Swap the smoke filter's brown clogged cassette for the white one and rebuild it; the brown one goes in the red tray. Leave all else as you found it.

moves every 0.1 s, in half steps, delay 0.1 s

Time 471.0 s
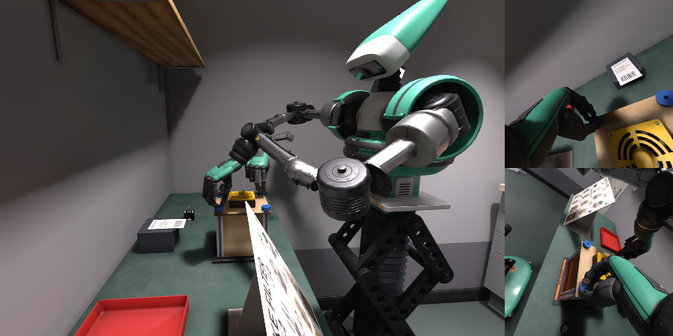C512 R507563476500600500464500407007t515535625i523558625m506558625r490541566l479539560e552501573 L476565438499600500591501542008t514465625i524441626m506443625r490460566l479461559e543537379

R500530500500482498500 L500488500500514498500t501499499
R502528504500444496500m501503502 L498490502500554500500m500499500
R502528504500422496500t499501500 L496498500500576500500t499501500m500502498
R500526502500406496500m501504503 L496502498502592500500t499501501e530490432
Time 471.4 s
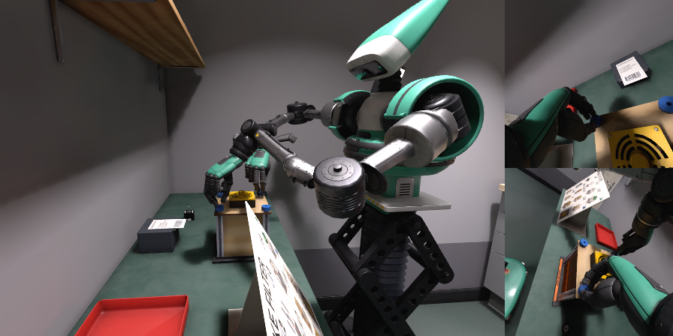C512 R507564476499600500481500402006t517535624i523558625m506555623r490541566l479539560e549503571 L477563438500600499597500524008t516464624i524441626m506440627r490460566l479461559e546536373

R500526500498394496500t497500500m501505504 L494500497502602500500
R498526498499386494500t495499500m501507504 L494500497502610500500
R496524498499384494500t492499500m501509505e432520422 L494500497504614500500
R496524496496384496500m501511506e435514414 L494500498504612500500
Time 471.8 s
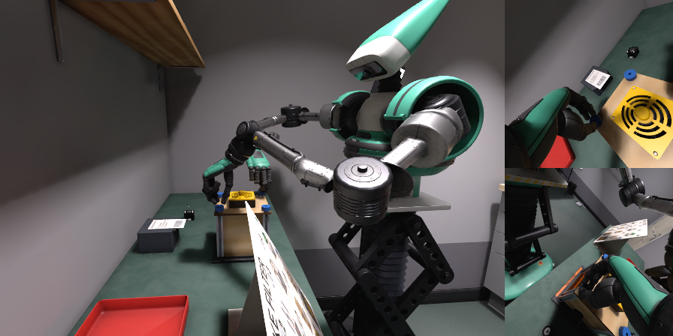C512 R508565477499600501561501420002t523537623i523558625m506551621r490541566l479539560e538506560 L477564438501600498582498443009t515465625i524441626m506441626r490460566l479461559e550533363

R496520496496384496500t489497501m501514507e441510411 L494498497504610500500
R497518494498384496500m501517508e448510407 L496498500504612500500
R497516492498384496500t486493502m501520509e456506408 L496498498504614500500
R497516488498382496500t484490503m501522510e465500413 L496498498502614500500
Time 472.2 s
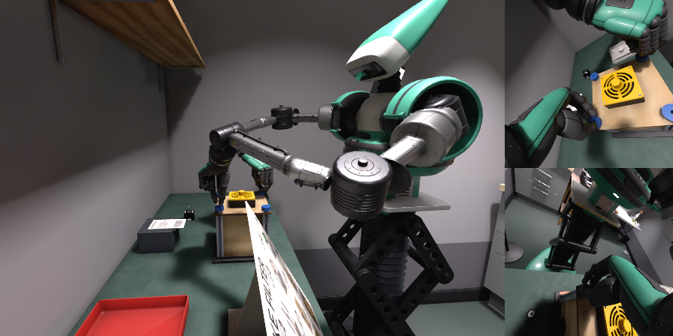C512 R507565478499600500598501479000t525543622i523558625m506548619r490541566l479539560e528506543 L476563438500600499526499403009t515465625i524441626m506441626r490460566l479461559e545530369

R499514486498382496500t483487503m502526511e473478419 L498500498500614498500
R501502484500414496500t479484503m502528512e483464440 L500500498500584498500
R503488484500458496500t476480503m502530512e493458465 L500498498502538498500
R507488487t475483501m502528510e497476484 L501500494500508500500
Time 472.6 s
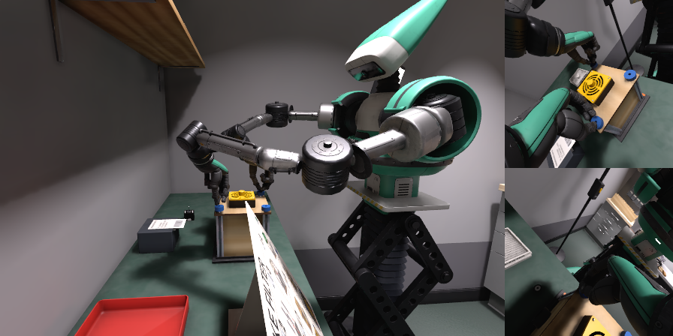C512 R506565477499600500590501544004t522537624i523558625m506555623r490541566l479539560e524499532 L476563439500600500460500408009t515465625i524441626m506441626r490460566l479461559e537525383

R507496493t490495499m502522506e499492492
Rt507505500m500494498e500498498
Rt512508500m499483495
Rt510507500m499482494
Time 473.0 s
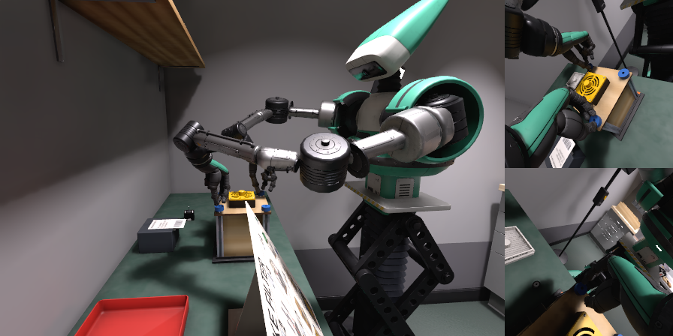C512 R507563476500600500589500547021t508530624i523558625m508573630r490541566l479539560e524498531 L476563437500600500460500408009t515465625i524441626m506441626r490460566l479461559e537524383

Rm499490496
hold
R502498498m500498500 L502500500
Rm500499500
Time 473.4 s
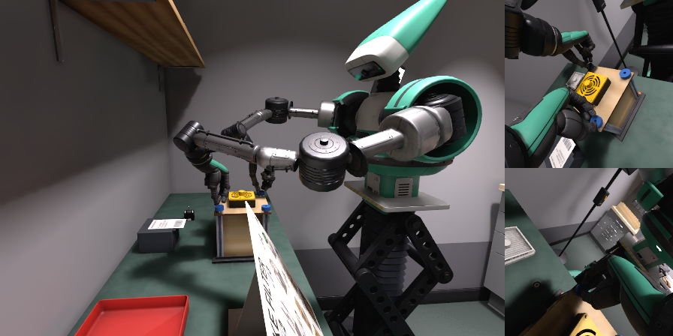C512 R507563476501600500588499547009t514535624i523558625m506559625r490541566l479539560e524498531 L476563438500600500460500408009t515465625i524441626m506441626r490460566l479461559e537524383

hold
hold
hold
R500500500500546502500t500496500i500505500m500505500 L498500500500454500500t500503500i500497500m500497500
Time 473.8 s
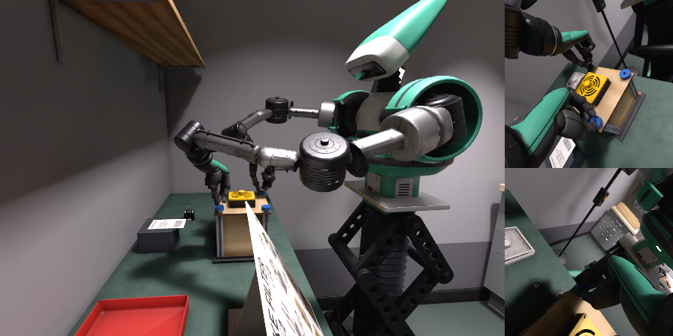C512 R507563476501600500588499547008t515535624i523558625m506558625r490541566l479539560e524498531 L476563438500600500460500408009t515465625i524441626m506441626r490460566l479461559e537525383

R500500500500592502500t500490500i500510500m500510500e514508551 L498500500500408500500t500509500i500492500m500491500
R502500500500614502500t500488500i500512500m500512500 L500500498500386500500t500512500i500488500m500488500
R504500500500614502500e530502577 L502498500500386500500
R504500500500614500500 L502496500502386500500
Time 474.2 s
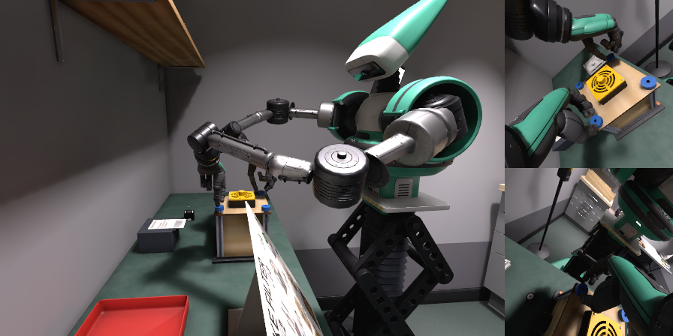C512 R507563476500600500599500486029t515525624i523569625m506569625r490541566l479539560e528500544 L476564438500600499521499402028t515474625i524432626m506431626r490460566l479461559e546531367

R502500502500608500500e543496580 L502496502502392502500
R502506502498572500500 L502506502502430502500t500501500
R500510500498530500500 L500510502502472502500
R498514498 L498514498
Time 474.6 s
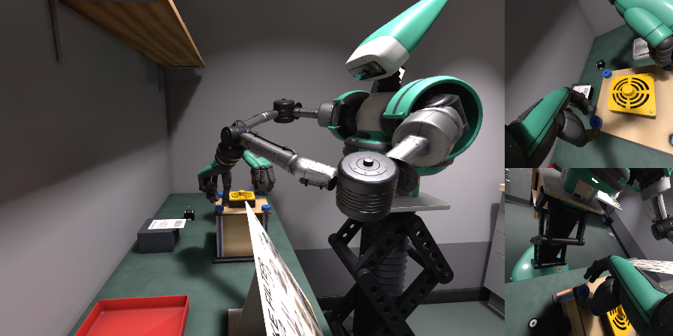C512 R508564476500600500573500432034t514522624i523571625m506571625r490541566l479539560e535500555 L476564438500600500573500432033t515477625i524429626m506429626r490460566l479461559e550532362

R498516498 L500518498
R500514498 L500518498
R502512500 L500514500
R502508500
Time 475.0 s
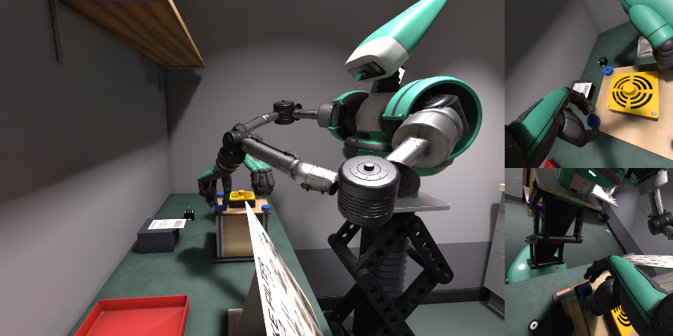C512 R507567476500600500572500431034t514522624i523571625m506571625r490541566l479539560e534501555 L476568438500600500574500432034t515477625i524429626m506429626r490460566l479461559e551533362

hold
R500500500 L500500500
hold
hold
hold
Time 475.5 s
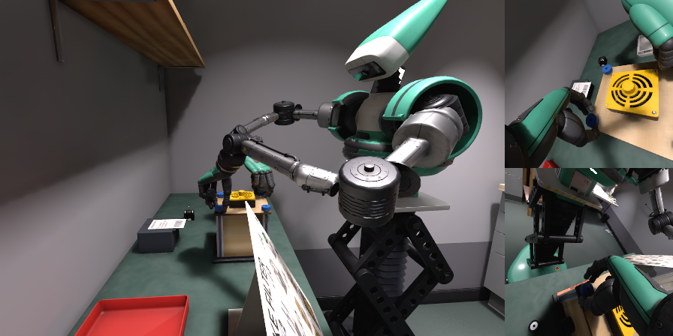C512 R507568476500600500572500431034t514522624i523571625m506571625r490541566l479539560e534501555 L476568438500600500574500432034t515477625i524429626m506429626r490460566l479461559e551533362

L502498500
hold
L502498500
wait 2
Rt501502500i500499500m500498500 Lt500497500i500503500m500503500
Rt501508500i500493500m500493500 Lt500494500i500506500m500506500
Rt500505500i500495500m500495500 Lt500494500i500506500
Rt500504499i500500499m500500499l500500499 Lt500494500i500506500m500506500
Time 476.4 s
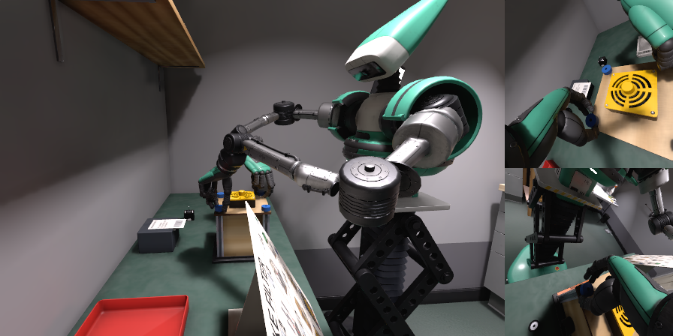C512 R507568476500600500572500431027t515525625i523567625m506567625r490541566l479539560e534501555 L476568438500600500574500432026t515474625i524433626m506433626r490460566l479461559e551533362

Rt501509498i500500499m500500499r500500497l500500497 Lt500498499i500502499m500501499
Rt501514496i500497499m500497498l501500497 Lt501493498i500502499m500502499r500500499l500500499
Rr500500497 Lt501488497i499504499m500504498r500500497l500500497
Rt501515496i499495500m500495499r500500497l501501498 Lt501485496i499506499m500506498
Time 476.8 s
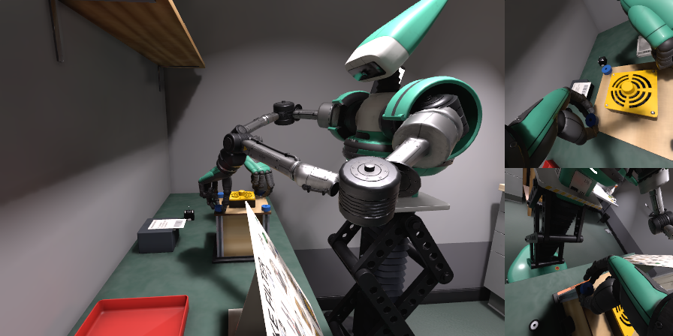C512 R507568476500600500572500431023t515527624i523565624m506565623r490540563l479539557e534501555 L476568438500600500574500432022t515472624i524436625m506435625r490460565l479460559e551533362

Rl501500498 Lt501484495i499506498m500506497r500500497l501500497
Rr500500497l500500498 Lr500500497l501499498
R504498496500498500500t501515496i500498499m499496499r500501497l500500498 L500498500500498500500l501499498
R504498496500486500500l500500498 L500498500500486500500r500500497l500500498
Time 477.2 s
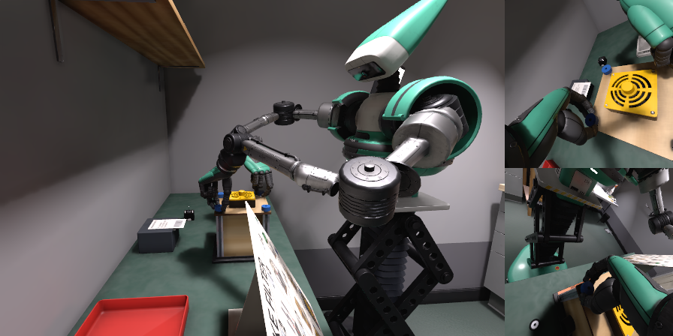C512 R507568476500600500572500431020t515528624i523562624m507564624r490540560l479539555e534501555 L476568438500600500574500432020t515471624i523437625m506436624r490460561l479460555e551533362

R504498496500470500500r500501497l500501498 L500498500500470500500l500500498
R502498496498446500500i500499500m500497499l500501498e472498453 L500498500500446500500r500499497l500500498
R502498496498428498500r500501498 L500498500500428500500
R502494496500446498500t498514496l500501499 L500496500500446500500r500499498l500499498
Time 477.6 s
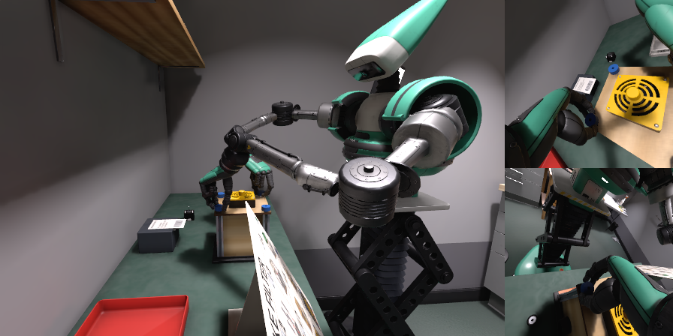C512 R507568476500600499588500453019t518529624i523563624m506563624r490541557l478541552e530501548 L476568438500600500590500455020t515471624i523437625m506436624r490460558l479460553e551534363

R504492496500476500500t495514496i500498499r500501499 L500494500500476500500
Ri500497499
Rt493513496 L502494500t502485496r500499499l500499499
Rt492513496
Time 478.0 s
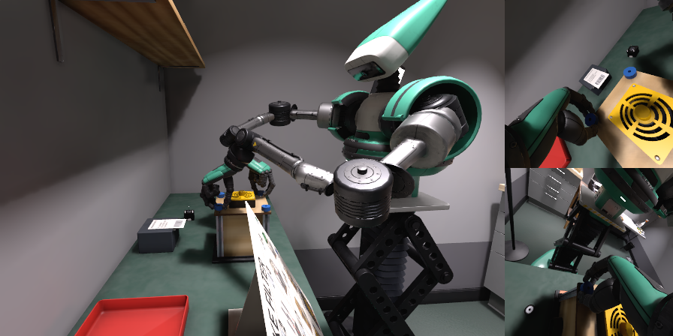C512 R507568477500600499595500469018t519530624i523563624m506563624r490542556l478541551e529501546 L476567439501600500596500472020t515471624i523437625m506435624r490459557l478459551e550535365

Rt495512496m500496498
Rt497513496i500499499 Lr499498499
Ri500499500
hold
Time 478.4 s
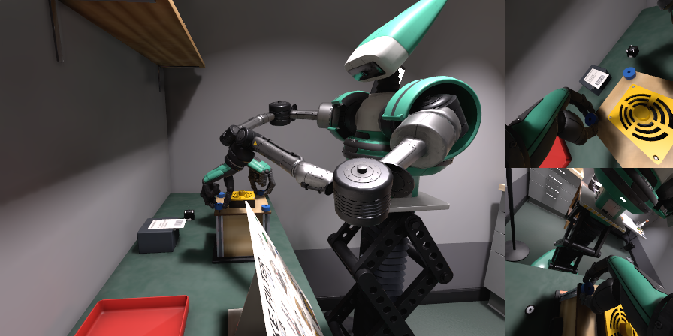C512 R507567477500600500595500469019t515529624i523562624m506564624r490542556l478541551e529501546 L476567439500600500596500472020t515471624i523437625m506435625r490457556l478458551e550535364

hold
L502498496
hold
L502498496
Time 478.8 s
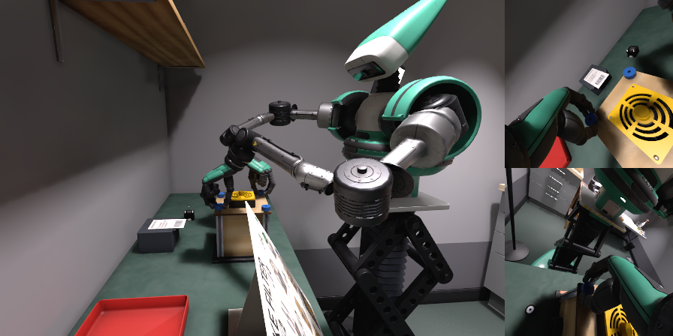C512 R507567477500600500595500469019t515529624i524562624m506564624r490542556l478541551e529501546 L476567438500600500596500472020t515471624i523437625m506435625r490457555l478458550e550535364

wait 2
Rt498511497m500496499
Rt499504499i500499500m500499500
Rt500499500i500501500m500501500
Rt500499500i500502500m500501500
